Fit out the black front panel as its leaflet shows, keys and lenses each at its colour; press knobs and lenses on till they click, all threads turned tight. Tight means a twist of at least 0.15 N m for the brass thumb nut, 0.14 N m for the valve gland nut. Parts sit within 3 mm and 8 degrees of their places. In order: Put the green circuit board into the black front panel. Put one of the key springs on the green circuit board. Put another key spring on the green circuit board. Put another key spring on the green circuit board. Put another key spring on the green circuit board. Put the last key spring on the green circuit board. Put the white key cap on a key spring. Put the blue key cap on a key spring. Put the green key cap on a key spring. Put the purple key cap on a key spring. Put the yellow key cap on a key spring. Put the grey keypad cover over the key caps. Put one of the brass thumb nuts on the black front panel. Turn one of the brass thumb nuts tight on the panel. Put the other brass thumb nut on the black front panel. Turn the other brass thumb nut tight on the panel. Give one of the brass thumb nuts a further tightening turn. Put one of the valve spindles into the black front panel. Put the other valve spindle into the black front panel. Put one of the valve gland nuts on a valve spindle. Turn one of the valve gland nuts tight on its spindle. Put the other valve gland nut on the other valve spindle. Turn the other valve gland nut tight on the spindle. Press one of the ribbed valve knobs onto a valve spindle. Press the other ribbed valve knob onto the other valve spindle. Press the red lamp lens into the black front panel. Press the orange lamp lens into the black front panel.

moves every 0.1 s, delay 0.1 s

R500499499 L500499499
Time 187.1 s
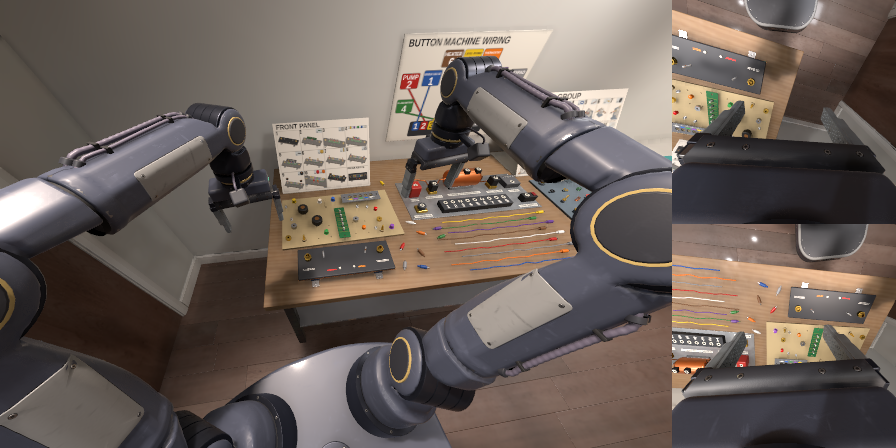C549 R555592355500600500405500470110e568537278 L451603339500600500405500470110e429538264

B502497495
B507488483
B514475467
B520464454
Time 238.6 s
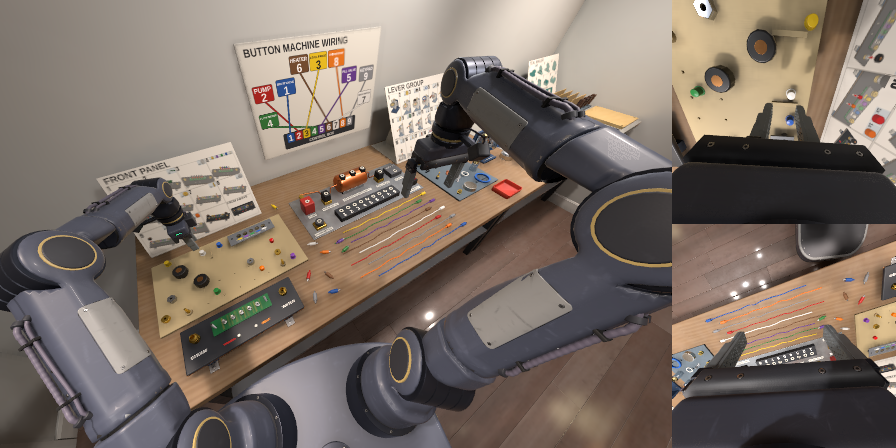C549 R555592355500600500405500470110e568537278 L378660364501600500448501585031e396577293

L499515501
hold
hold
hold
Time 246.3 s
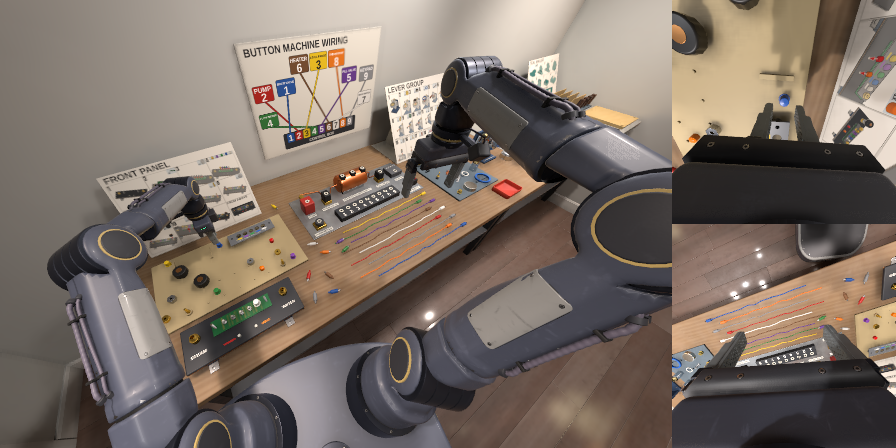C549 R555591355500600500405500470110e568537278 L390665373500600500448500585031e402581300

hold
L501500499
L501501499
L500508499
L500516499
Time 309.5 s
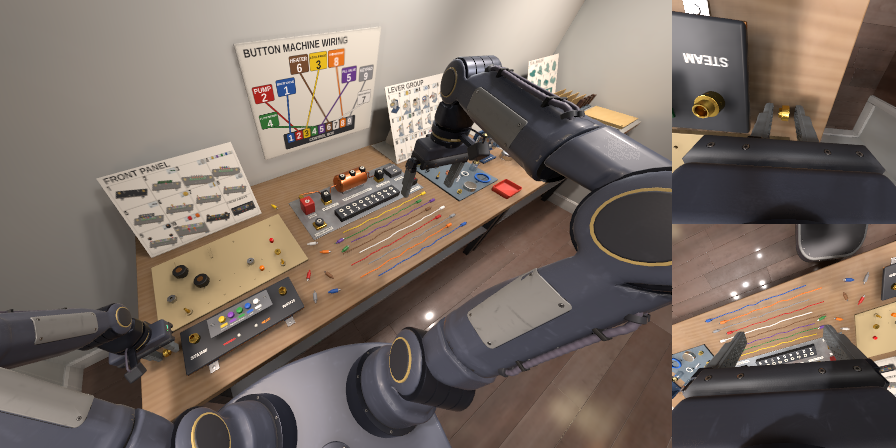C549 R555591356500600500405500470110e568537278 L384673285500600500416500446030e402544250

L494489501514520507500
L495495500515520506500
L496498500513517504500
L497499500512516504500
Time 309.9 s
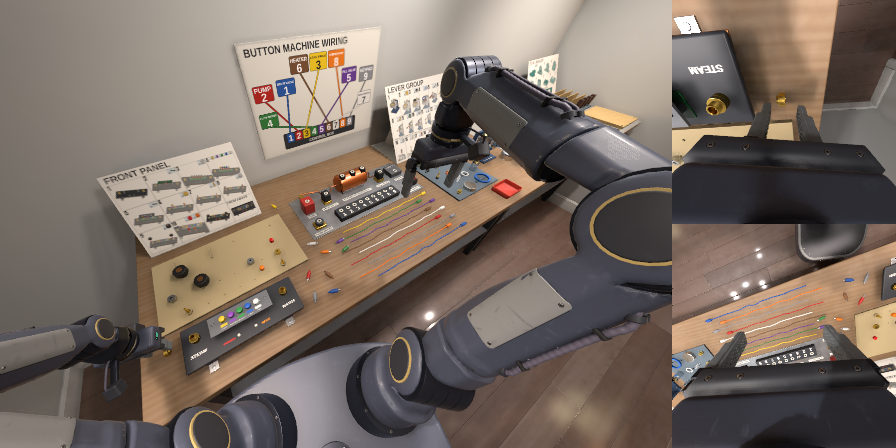C549 R555591356500600500405500470110e568537279 L382668285495598520405501469036e403542240

L497499500512515504500
L497499500511514502500
L497499500510514501500e488509476
L498499500510513501500
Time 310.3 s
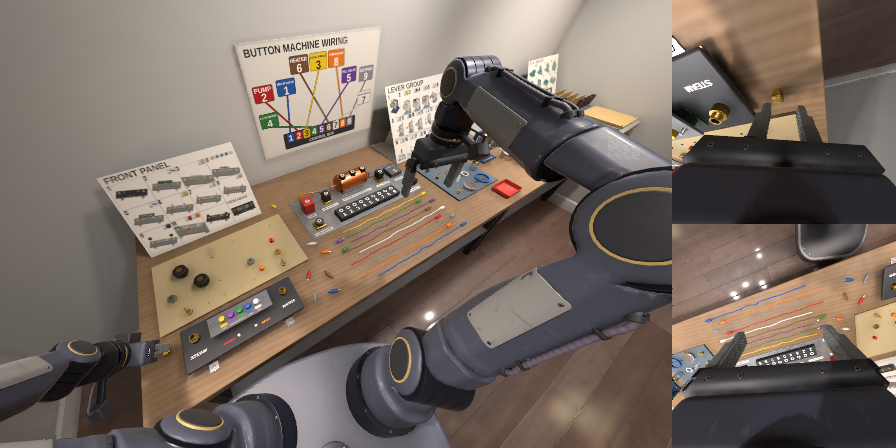C549 R555591356500600500405500470110e568537279 L381668286497593537400501490036e399545229

L499499500510513500500e489511476
L499499499510513500500
L499498500514518499500e484519471
L498497500520525497500
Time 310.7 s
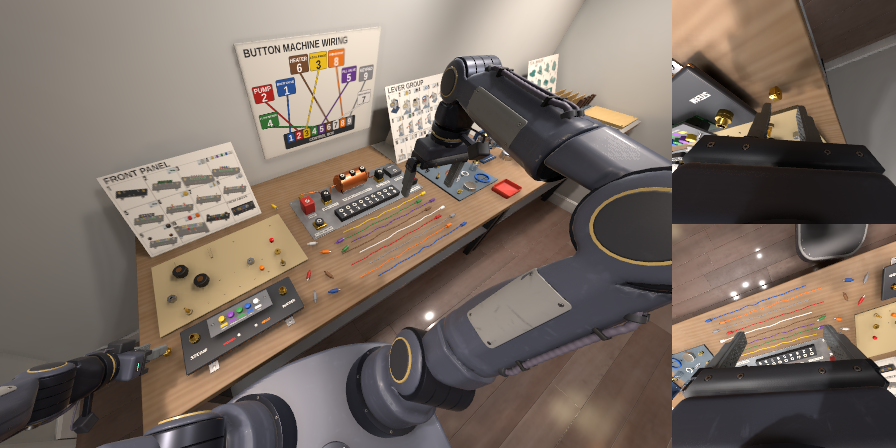C549 R555591356500600500405500470110e568537279 L380668286506586550401501511036e393551218

L498496499523529494500
L499496496523531491500
L501496495522532488500
L501496494521533486500
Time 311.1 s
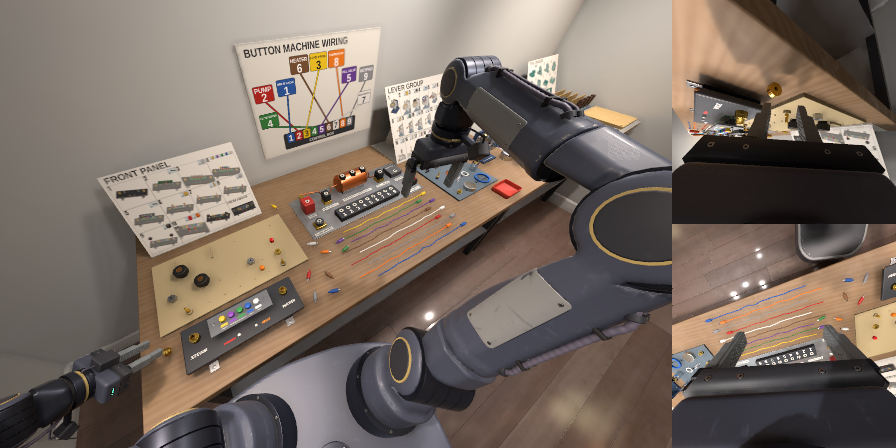C549 R555591356500600500405500470110e568537279 L379666286540564566415500552036e380571205

L501498494517529485500
L502503493513525485500
L502509495508517490500
L502515498503508495500
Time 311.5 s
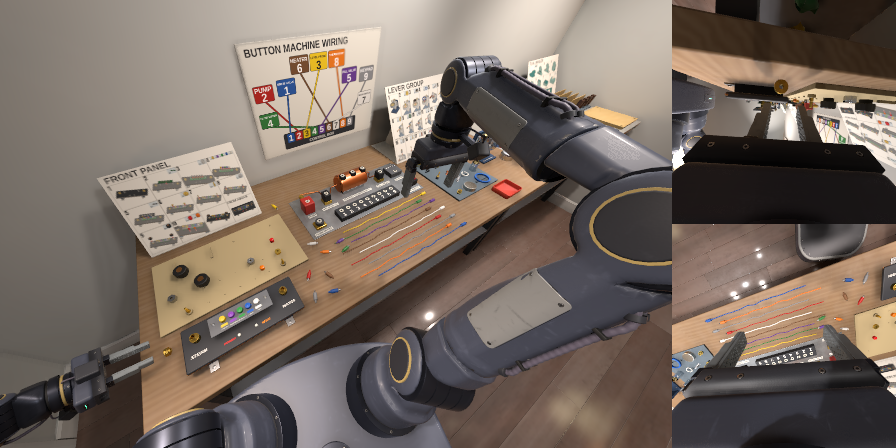C549 R555591356500600500405500470110e568537279 L379667283576537554442500581036e369592207

L502514499
hold
hold
hold
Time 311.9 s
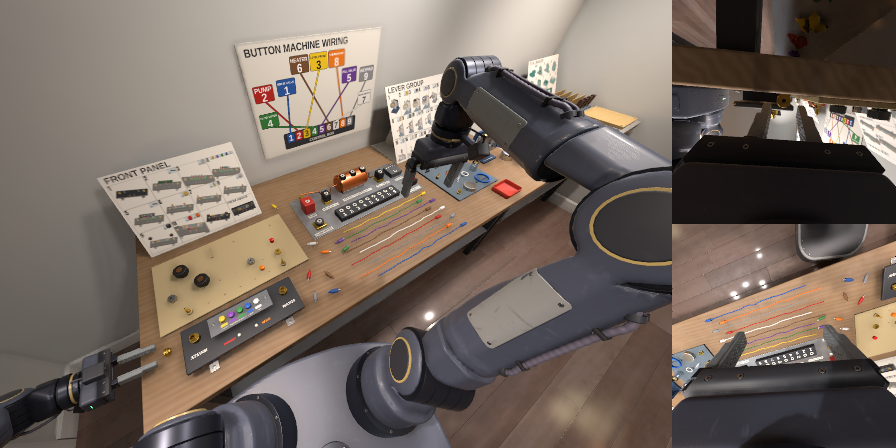C549 R555591356500600500405500470110e568537279 L380671283579534551445500584036e367596208

hold
L504501502
L508503504
L510504505
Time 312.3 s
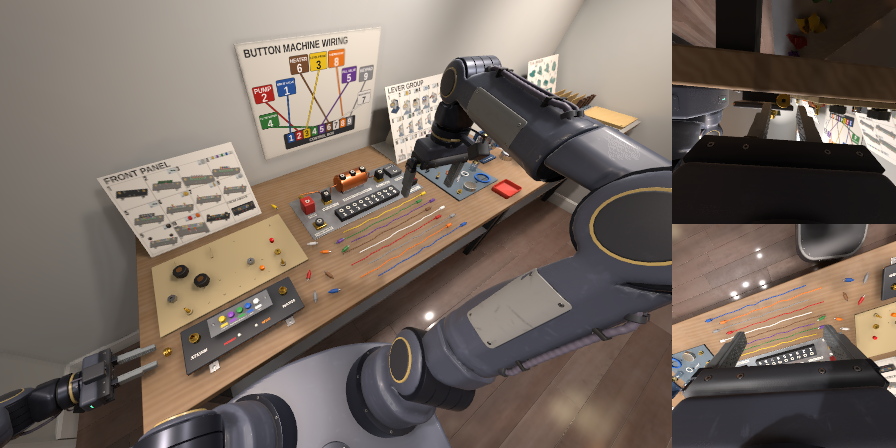C549 R555591356500600500405500470110e568537279 L380672283579534551445500584036e367596208

L510503504
L509503504
L509503504
L506502503
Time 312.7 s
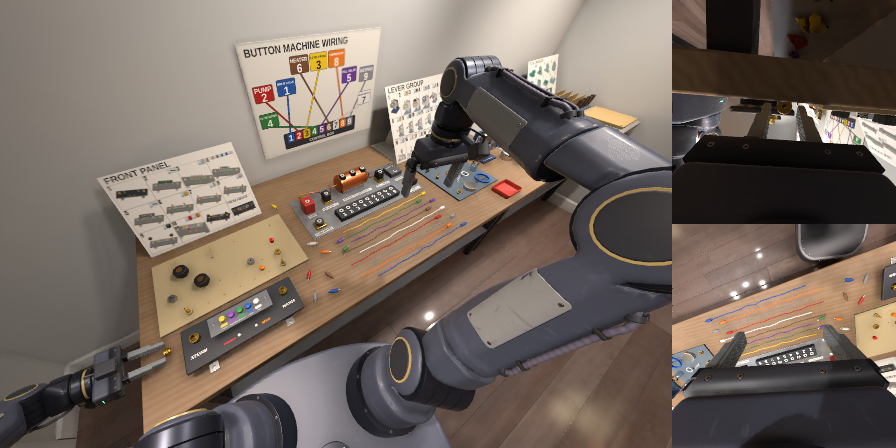C549 R555591356500600500405500470110e568537279 L384673285579534551445500584036e367597209

hold
hold
L501499499500500500464
hold
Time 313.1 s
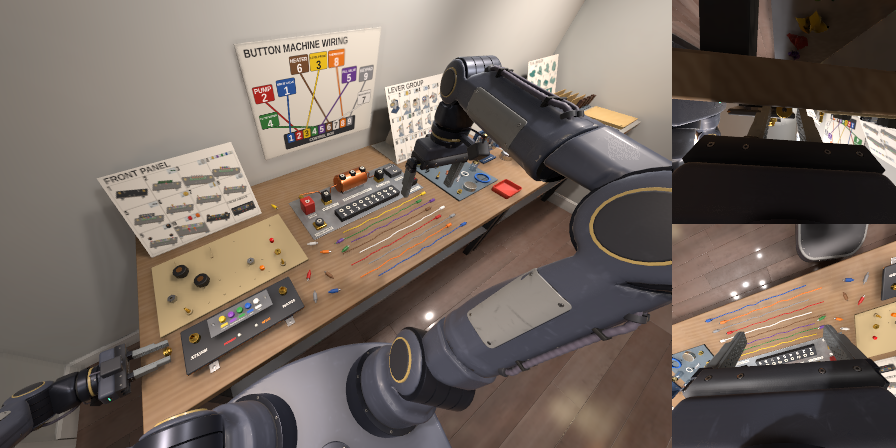C549 R555591356500600500405500470110e568537279 L385674286579534551445500584036e367597209

hold
hold
hold
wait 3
L500487499497500505500
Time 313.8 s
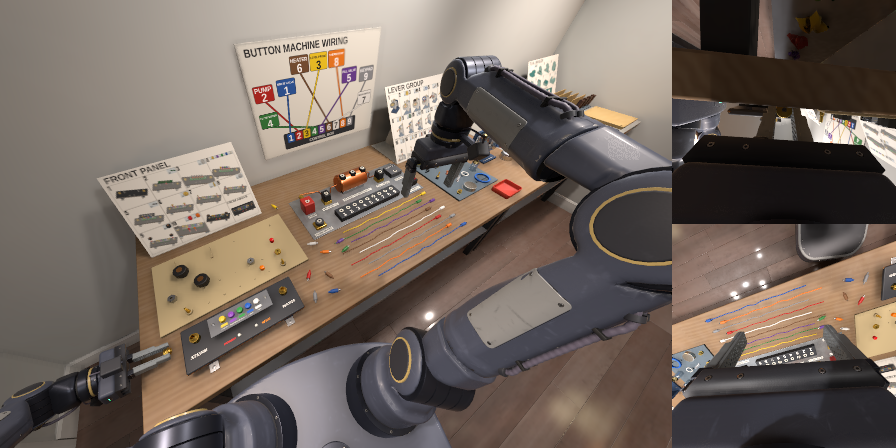C549 R555591356500600500405500470110e568537279 L385674286579534551445500584020e367597209

L500473499494500511500
L501464499490500516500
L503463500488501518500
L510469503486501521500
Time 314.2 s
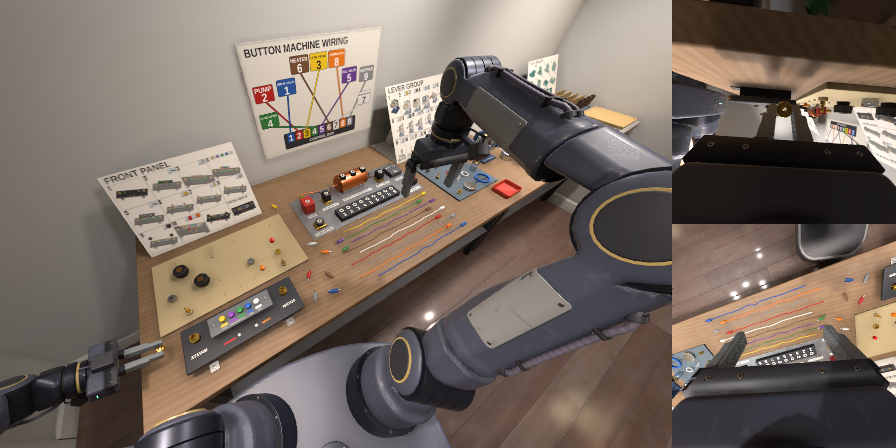C549 R555591356500600500405500470110e568537279 L385663286571553547445500584020e376573212

L518478506484501524500
L524488510483501527500
L528495511482501528500
L528497511483500526500
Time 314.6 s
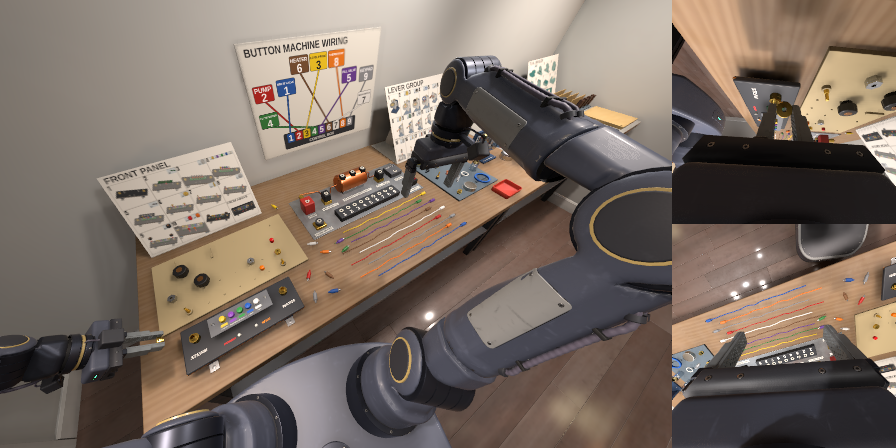C549 R555591356500600500405500470110e568537279 L393655289545585528447500585020e395548225

L526496510484500525500
L525495510484501525500
L525495510485501524500
L524495510485500524500
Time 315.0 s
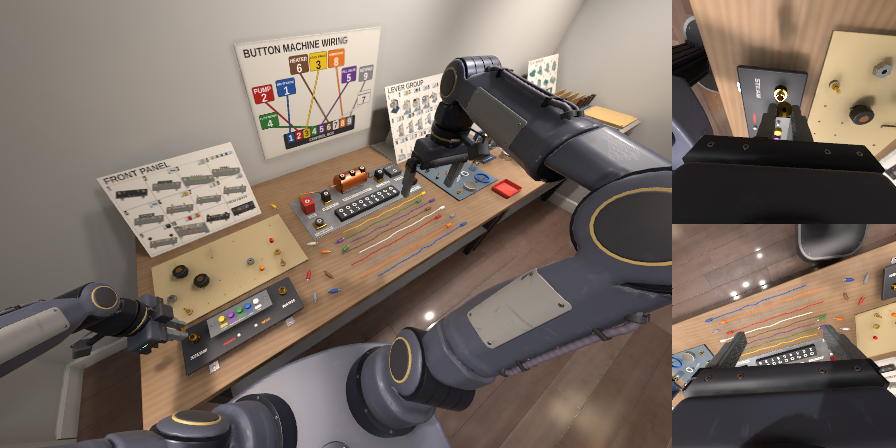C549 R555591356500600500405500470110e568537279 L405653294509599505448501585020e402543234

L525495510484500525500
L521499511487500523500
L514508508492500516500
L508514503496500509500
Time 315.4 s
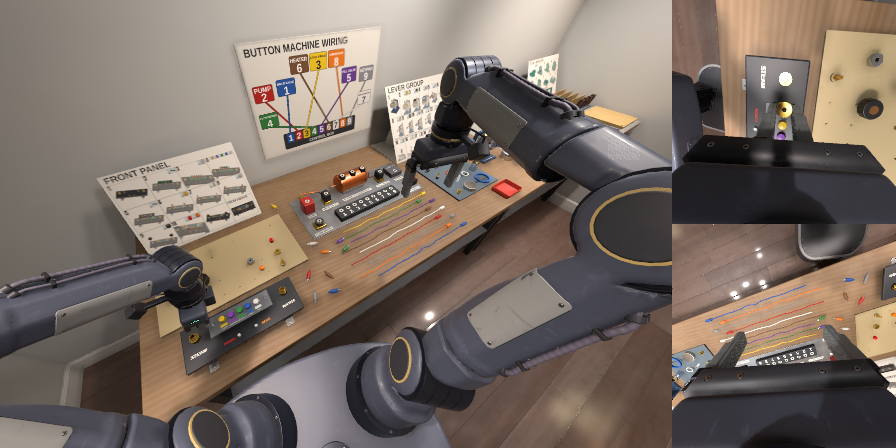C549 R555591356500600500405500470110e568537278 L414653298475596485448500586020e397549257

L503511499
L501506499
L500502499
hold
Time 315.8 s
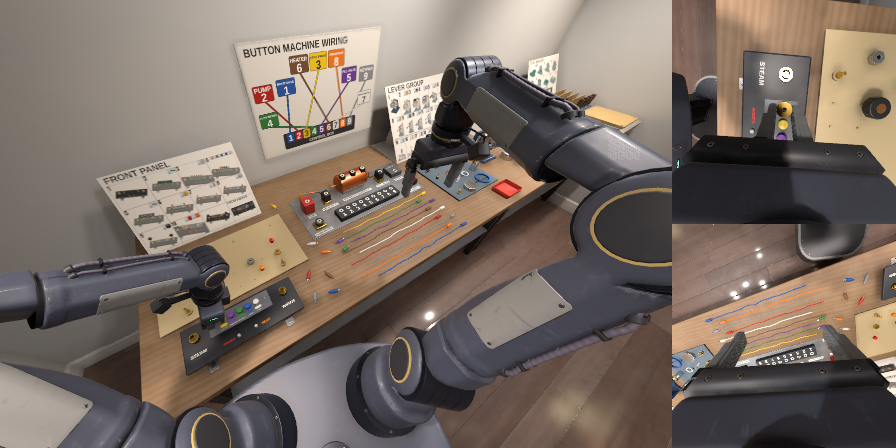C549 R555591356500600500405500470110e568537278 L415657299470594482448500586020e396552262

hold
L501501499
L501504499500499500500
L500506499e495506505
L500506500
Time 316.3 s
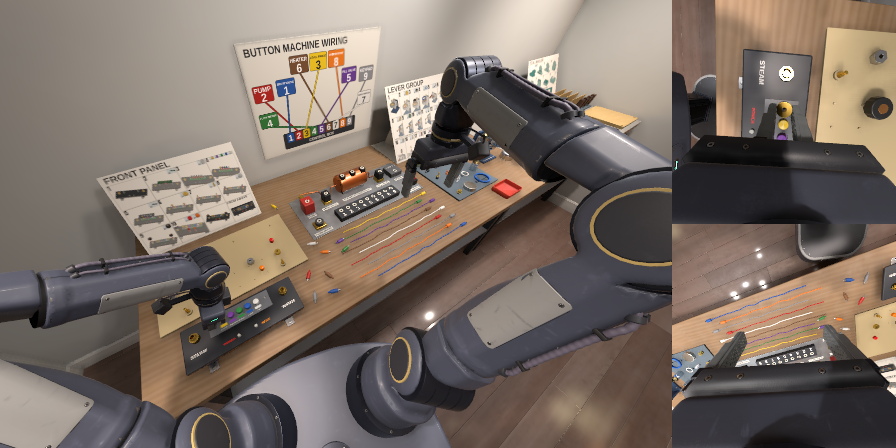C549 R555591356500600500405500470110e568537278 L416659299470594482447500585020e395553263

hold
L500501499
hold
hold
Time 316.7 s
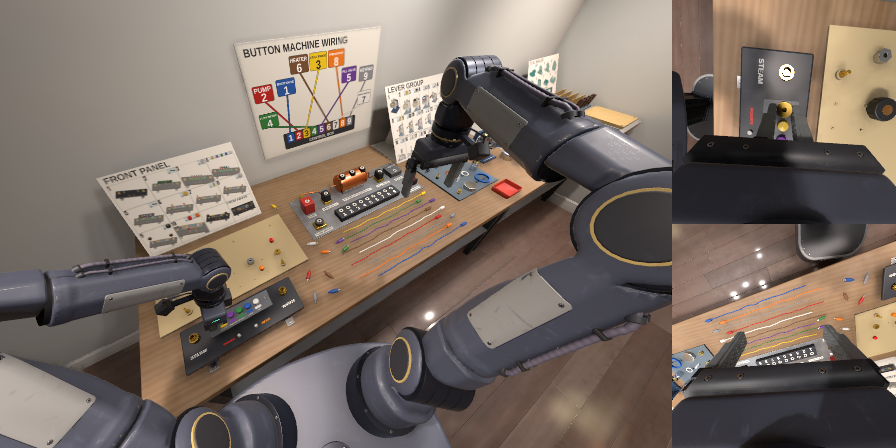C549 R555591356500600500405500470110e568537278 L415660299470594482447500585020e394554264

L500501499
L500502499
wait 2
L500500499500500500510
L500500499500500500508
hold
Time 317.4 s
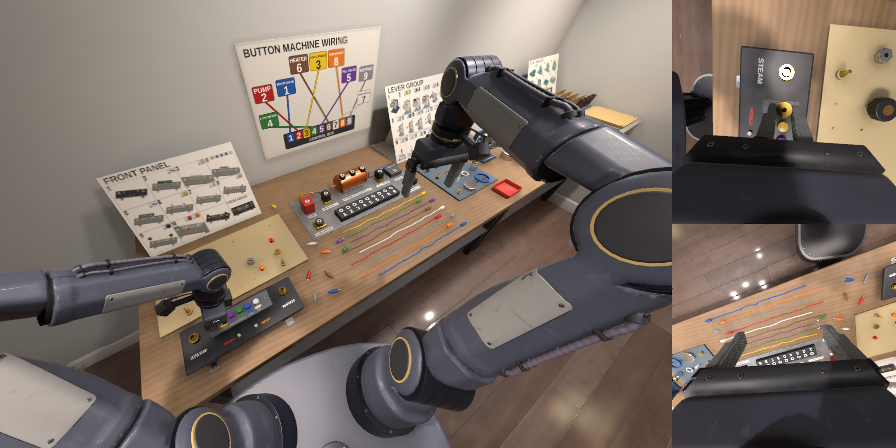C549 R555591356500600500405500470110e568537278 L415661299471594482447499585020e394554264

hold
L500500499
hold
L500499499500500498500
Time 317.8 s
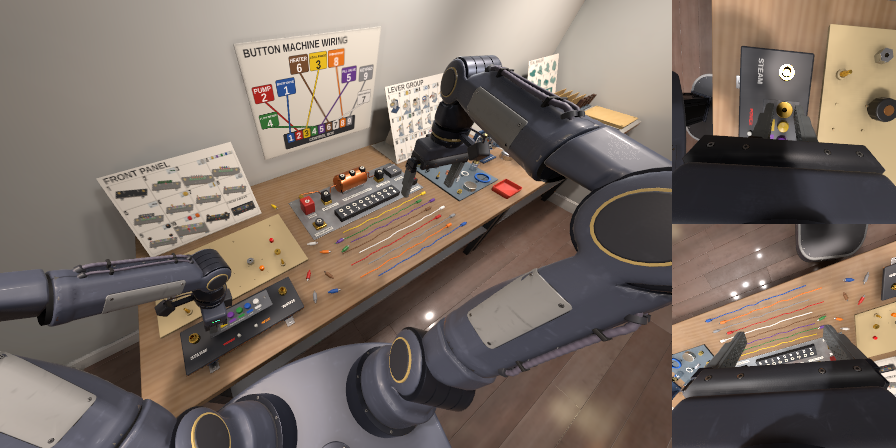C549 R555591356500600500405500470110e568537278 L415661299471594482447500585028e394554264

L500499499502500497500
L500499499503500496500
L500499499503500495500
L500499499503500495500
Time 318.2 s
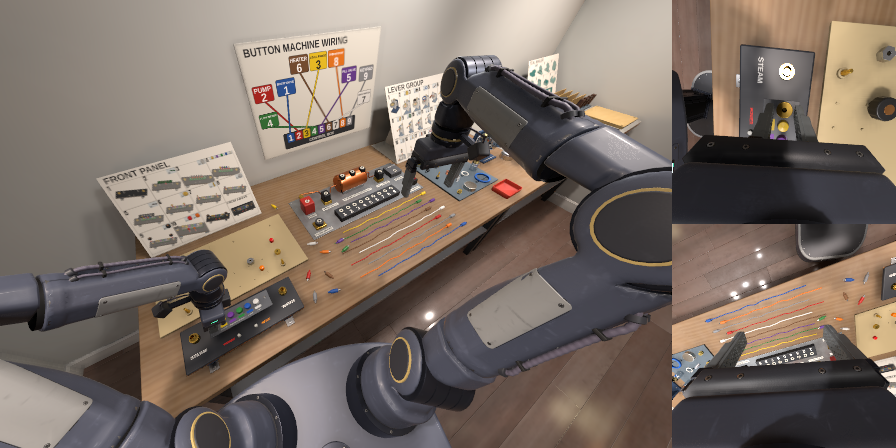C549 R555591356500600500405500470110e568537278 L415661299475596485447500585028e394553260

L500499499503500495500
L500498499504500495500
L500498499504500495500
L500499499503500495500
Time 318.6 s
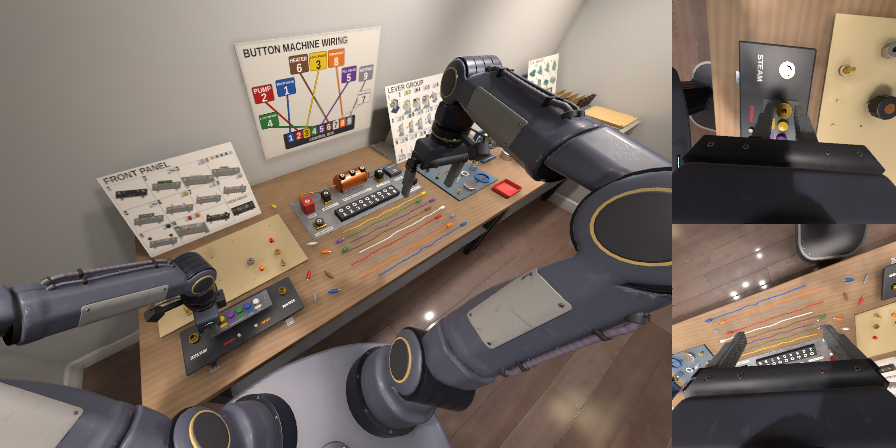C549 R555591356500600500405500470110e568537278 L415660299483598490447500585028e394551254

L500499499503500495500
L500499499503500495500
L500498499503500495500
L500499499503500495500
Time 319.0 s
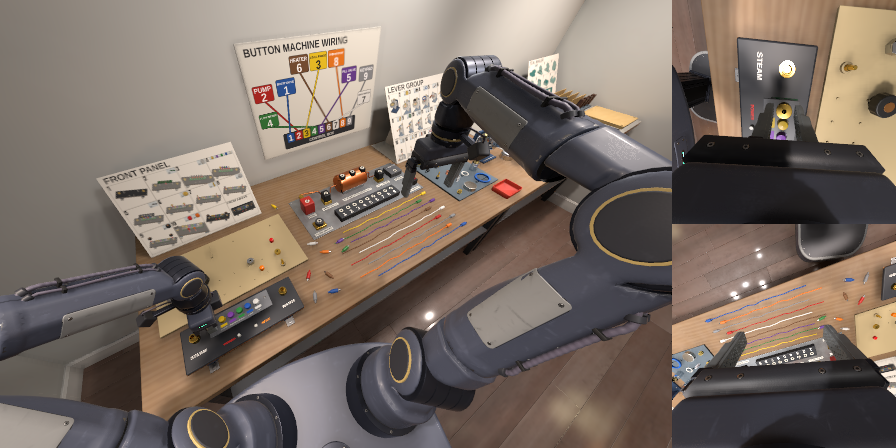C549 R555591356500600500405500470110e568537279 L415660299490599494447500585028e394550250

L499499499503500495500
L500499499503500495500
L500498499503500495500
L500498499503489497500
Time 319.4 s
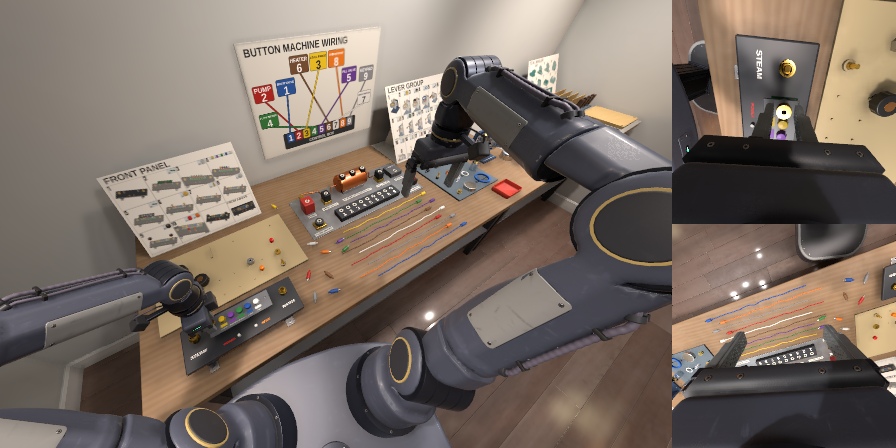C549 R555591356500600500405500470110e568537279 L415660299498600498447500585028e394549245

L500499499502468498500
L500500499500453499500
L500499499500448500500e505496503
L500499499500449500500
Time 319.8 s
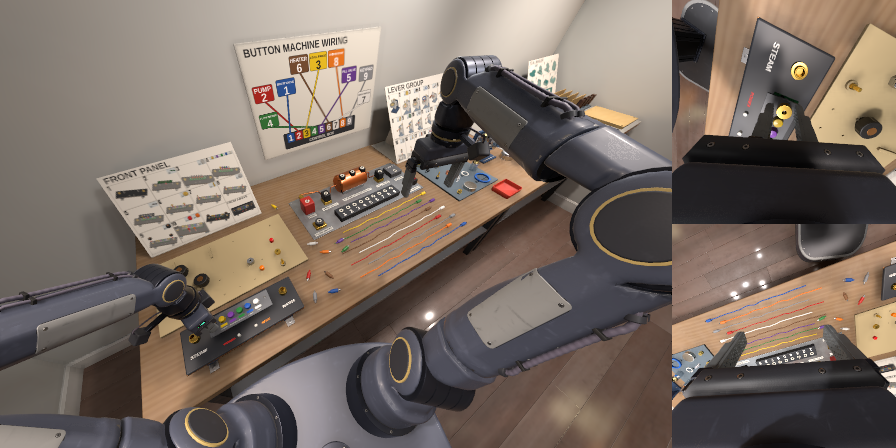C549 R555591356500600500405500470110e568537279 L415659299500600500413500549028e397547245

L500500499500448500500
L501500500500447500500
L501499499500448500500
L500499499500448500500
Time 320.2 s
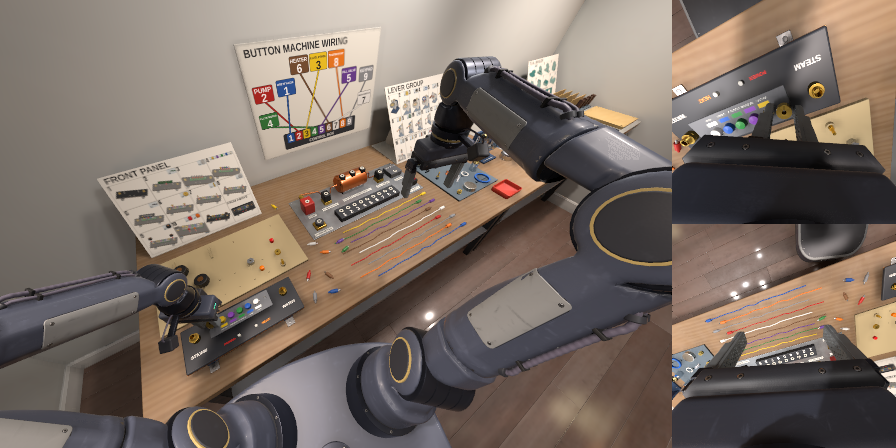C549 R555592356500600500405500470110e568537279 L415660299500600500403500474028e400545246

L500499499500447500500
L500500499500448500500e504499501
L500500499500448500500
L500499499500449500500
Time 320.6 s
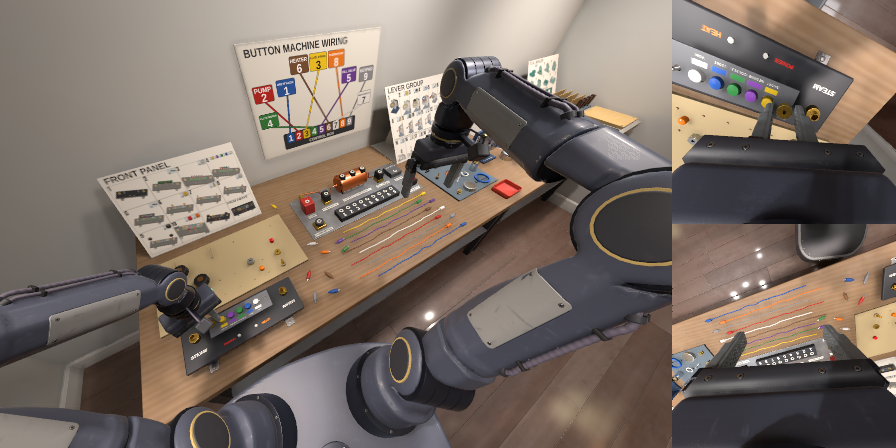C549 R555591356500600500405500470110e568537279 L415659298500600500450500413028e402544247

L500499499500449500500
L500500499500449500500
L500500499500447500500
L500499500500447501500
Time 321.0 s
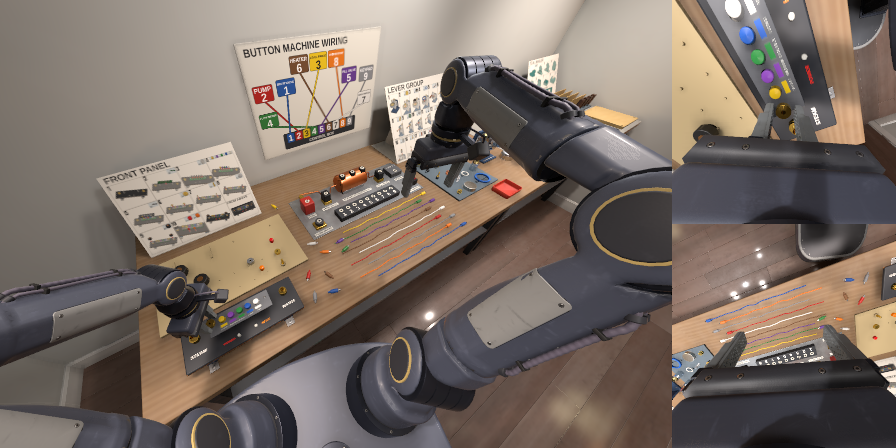C549 R555591356500600500405500470110e568537279 L415659298500600500525500403028e405542248

L500499499500449500500
L501499499501448500500e503499500
L500500499500448500500
L500500499500461500500
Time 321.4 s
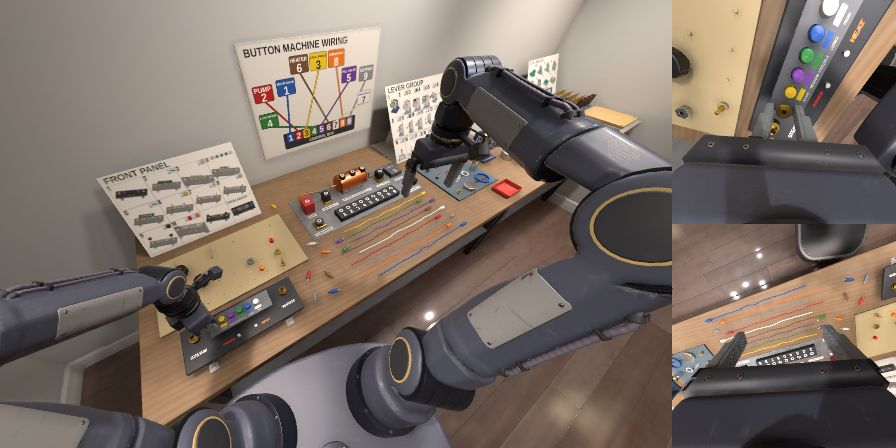C549 R555591356500600500405500470110e568537279 L415659298500600500586500449028e407541248

L500499500500481500500
hold
hold
L500500499500500500472
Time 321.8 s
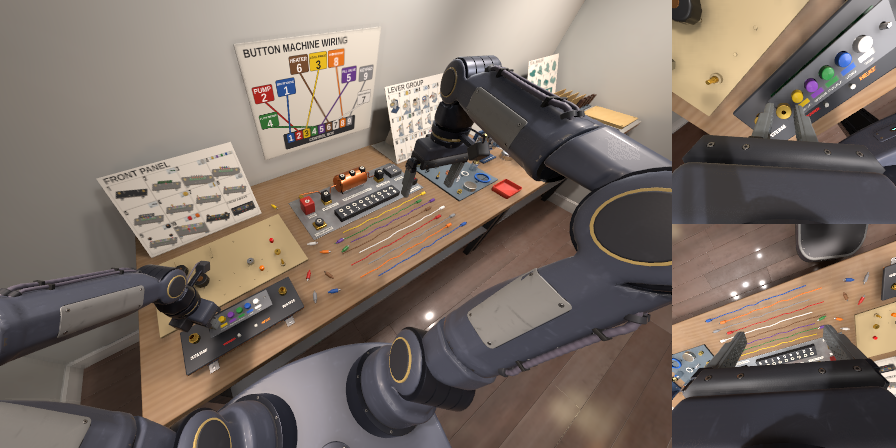C549 R555591356500600500405500470110e568537279 L415659299500600500596500473028e407541248

hold
hold
hold
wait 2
L500500499500513500500
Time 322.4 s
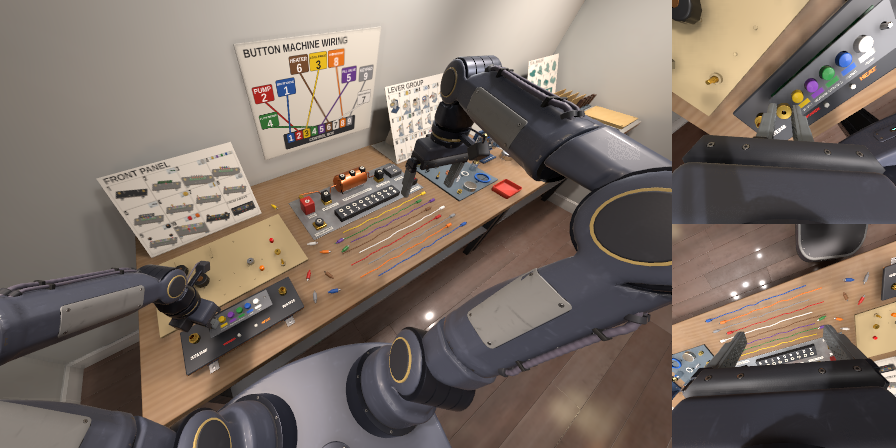C549 R555591356500600500405500470110e568537279 L415659299500600500596499473021e407541248

L500500499501535500500
L500500499501549500500
L500500499500554500500
L500500499500556501500
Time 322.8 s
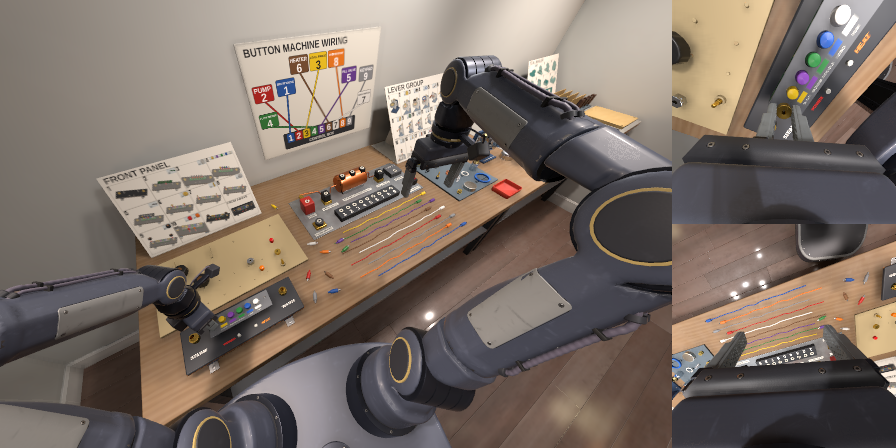C549 R555591356500600500405500470110e568537279 L415659299500600500569500428021e406542248

L500500499500556500500
L500499499500555500500
L500499499500555500500
L500499499500556500500
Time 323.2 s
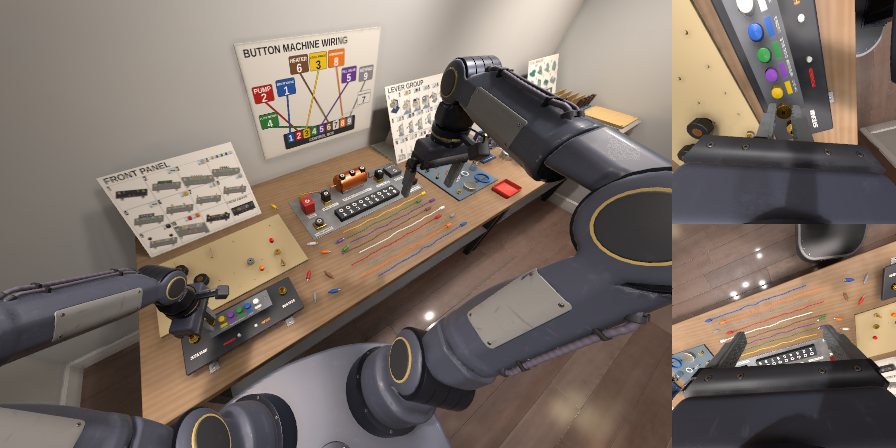C549 R555591356500600500405500470110e568537279 L415659298500600500493500400021e404543247

L500499499500554500500
L500499499500555500500
L500499499500555500500e491504497
L500499499500556500500
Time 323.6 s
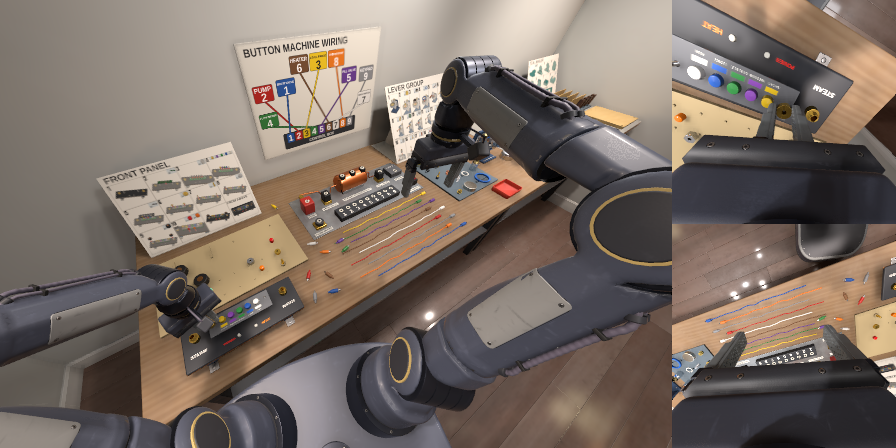C549 R555591356500600500405500470110e568537279 L415659298500600500422500438021e401544246

L500499499500555500500
L501499499500556500500
L501499499500555500500
L501499499500556500500
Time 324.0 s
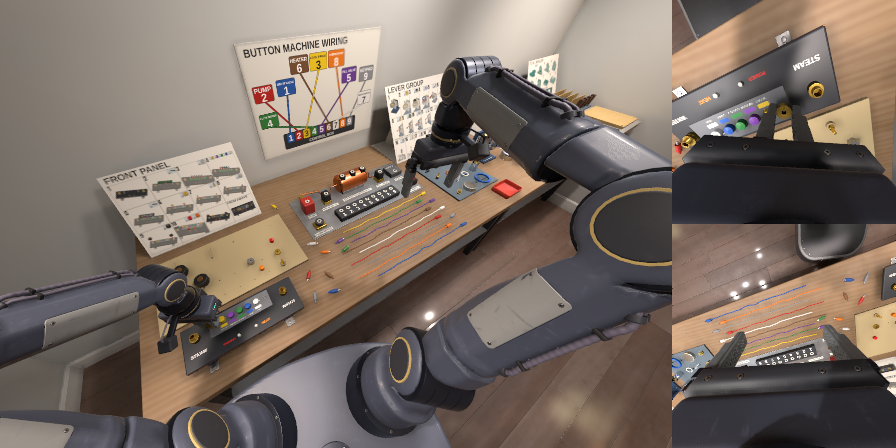C549 R555591356500600500405500470110e568537278 L415660298500600500401500515021e399546245

L501499499500556500500e490506497
L501499499500556500500
L501499499500555500500
L501499499500555500500
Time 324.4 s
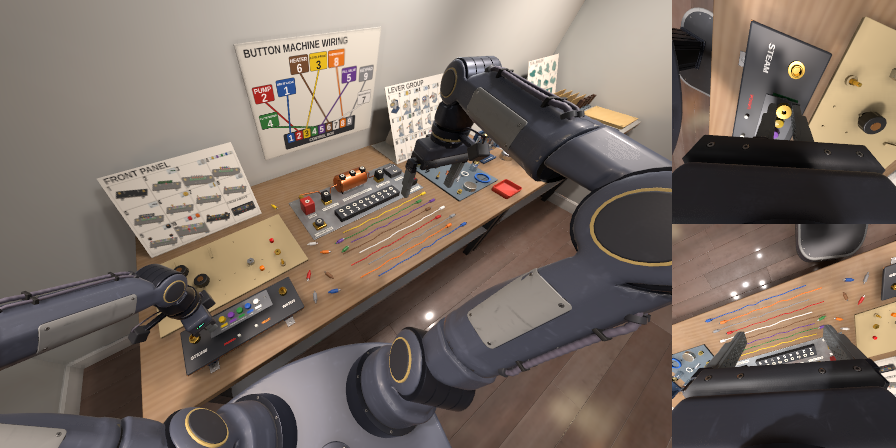C549 R555591356500600500405500470110e568537278 L415660298500600500445500584021e395548244

L501499499500554500500
L501499499500556500500e488509497
L501499499500556500500
L501499499500555500500
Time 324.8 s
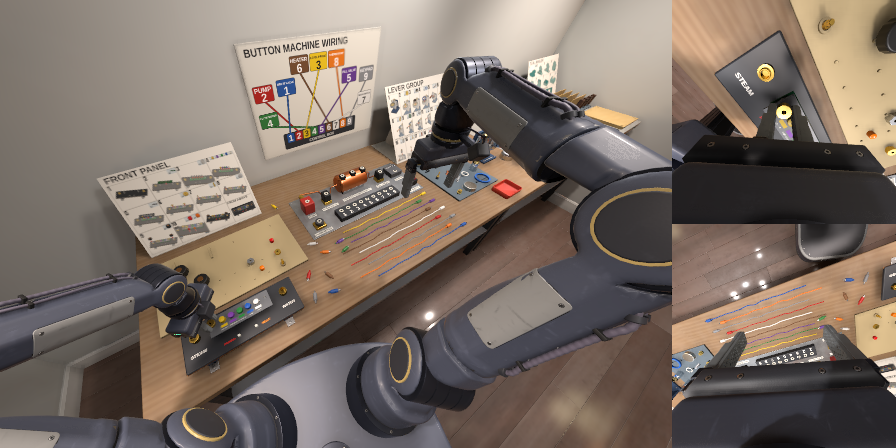C549 R555592356500600500405500470110e568537278 L415660298500600500523500597021e390551243

L501499499500556500500
L501499499500554500500
L501499499500556500500e486514497
L501499499500543500500
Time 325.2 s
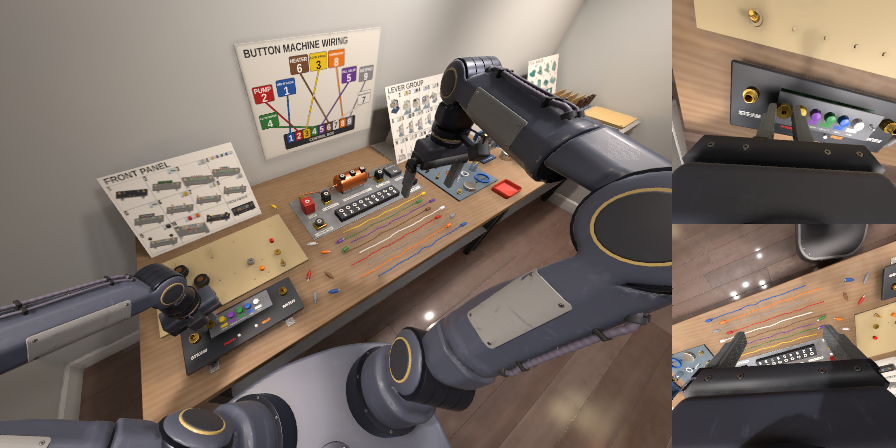C549 R555592356500600500405500470110e568537278 L415660299500600500587500548021e385556242

L501499499500521500500
hold
hold
L501499499500500500510
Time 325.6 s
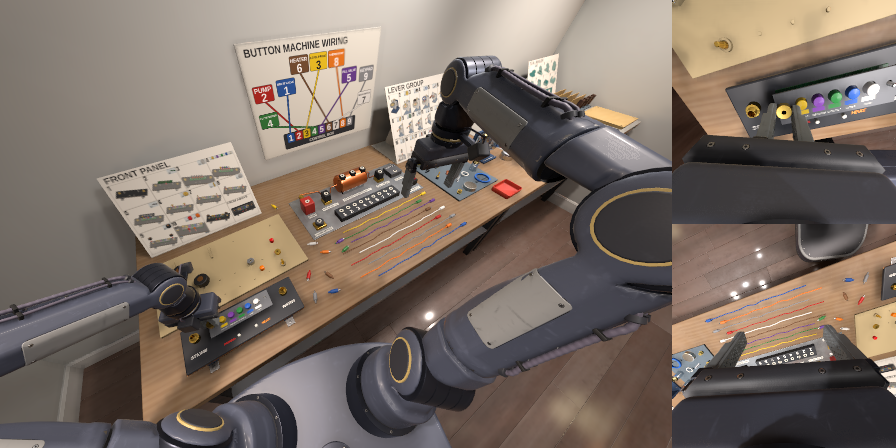C549 R555591356500600500405500470110e568537278 L415660299500600500598500521021e384557241

L501499499500500500507
hold
hold
L500499499500496500500
L500499499500477500500
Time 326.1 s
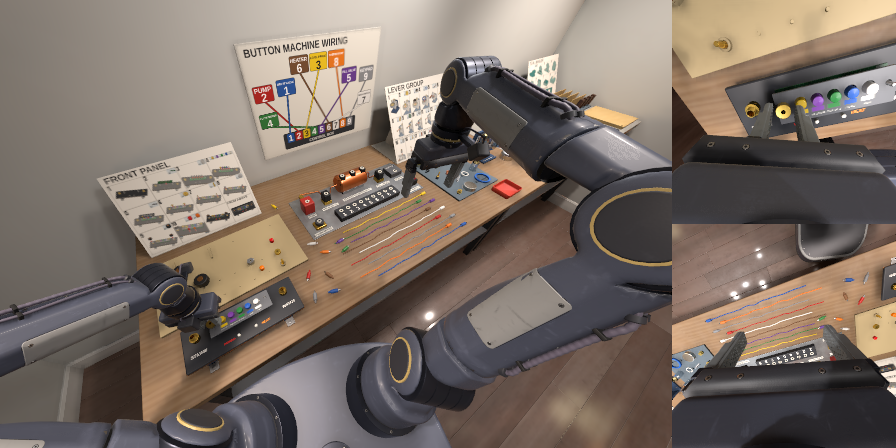C549 R555591356500600500405500470110e568537279 L415660299500600500598500522028e384557241

L500499499500456500500
L500499499500447500500
L500500499500446500500
L500500499500445500500e509493503
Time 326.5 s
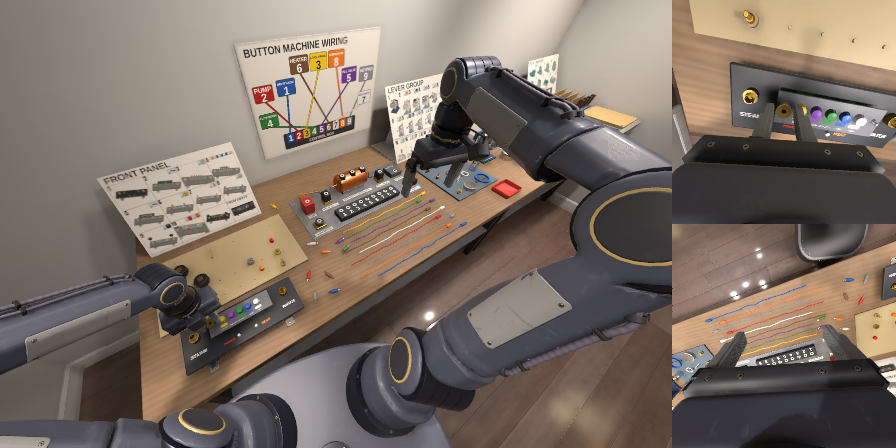C549 R555591356500600500405500470110e568537279 L415659298500600500566500575028e389552243

L500499499500444500500
L500499499500444500500
L501499500500444500500
L501499500500445500500
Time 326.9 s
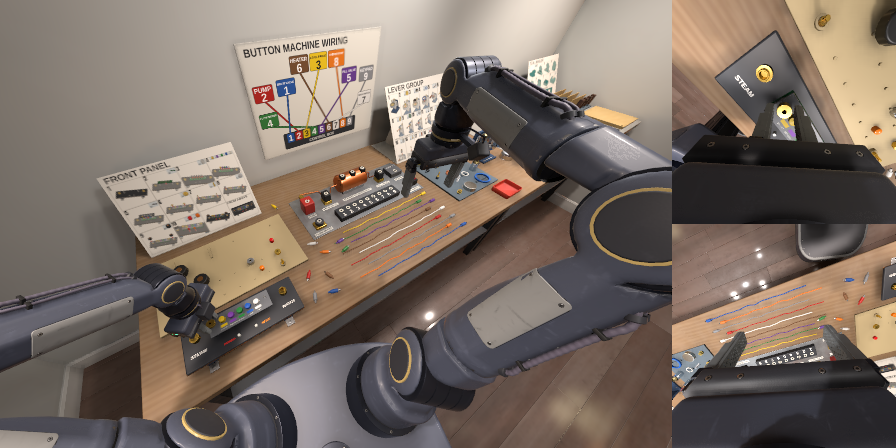C549 R555591356500600500405500470110e568537279 L415659298500600500488500599028e394549244

L500499499500445500500
L500500499500445500500e506496502
L500500499500445500500
L500499499500445500500
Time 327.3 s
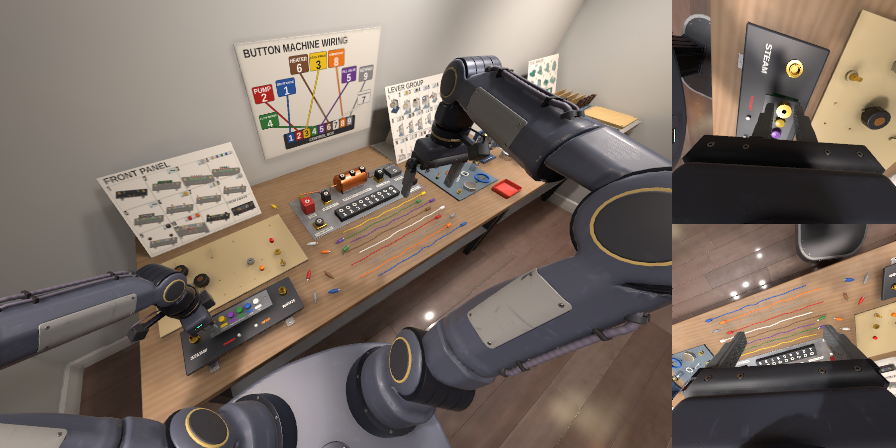C549 R555591356500600500405500470110e568537279 L415659299500600500419500559028e397546245

L500499499500444500500
L500499499500444500500
L500499499500445500500
L500500499500445500500
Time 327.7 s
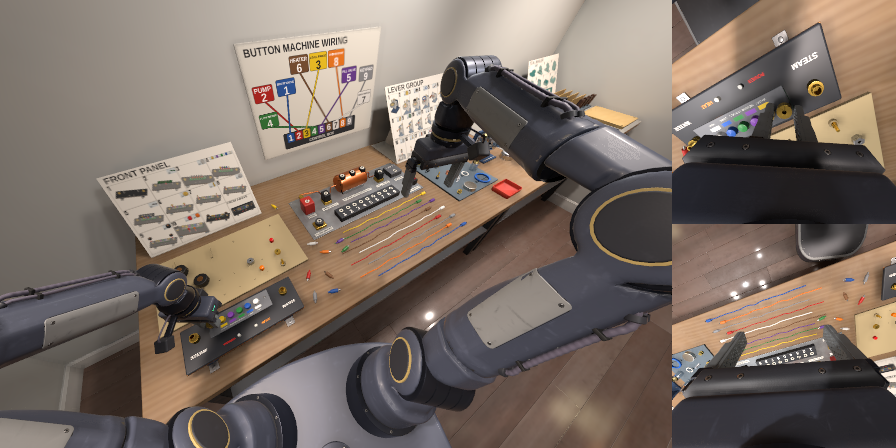C549 R555591356500600500405500470110e568537279 L415659298500600500402500480028e401544246

L501500499500445500500e503498502
L501499499500444500500
L500499499500445500500
L500500499500445500500
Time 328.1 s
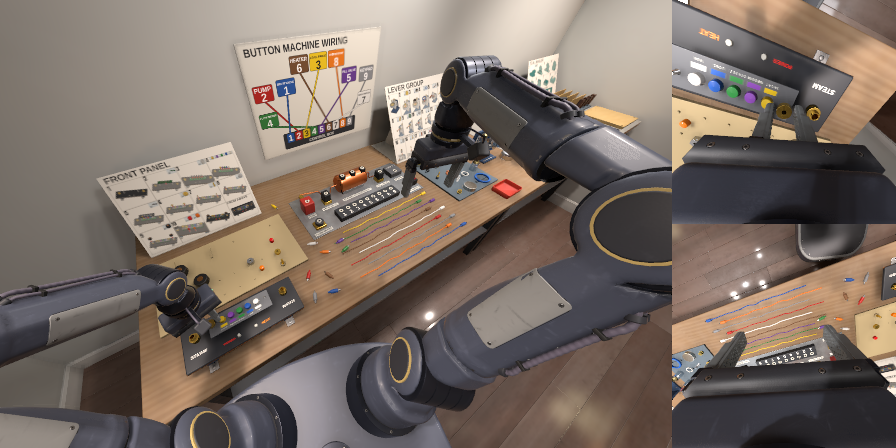C549 R555591356500600500405500470110e568537279 L415659298500600500448500415028e403543247

L500500499500444500500
L500499499501445500500
L500499500501445501500
L500500499500444500500
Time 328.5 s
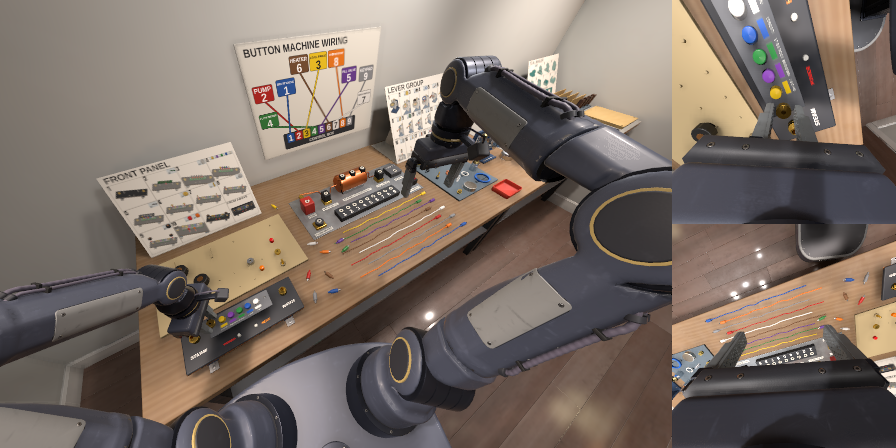C549 R555591356500600500405500470110e568537279 L415659298500600500527500404028e406542248

L500500499500444500500e503499502
L500499499500444500500
L500499499500448500500
L500499500500469500500
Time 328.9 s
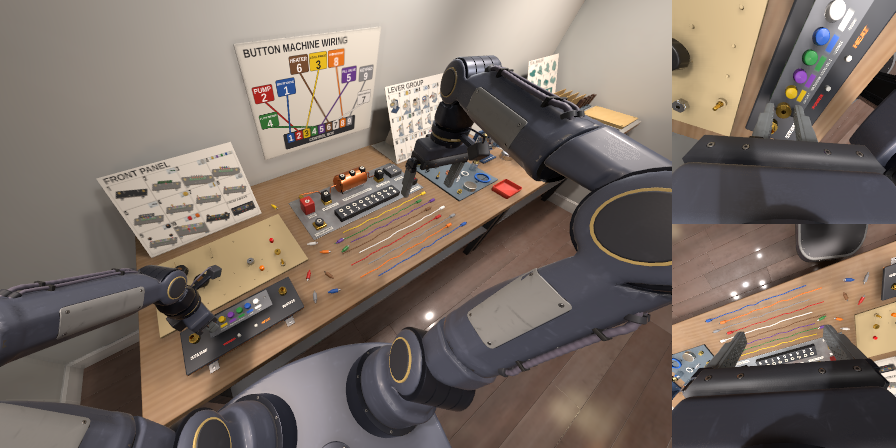C549 R555591356500600500405500470110e568537279 L415659298500600500590500456028e408541248

L500500500500489500500
hold
L501500499500500500472
hold
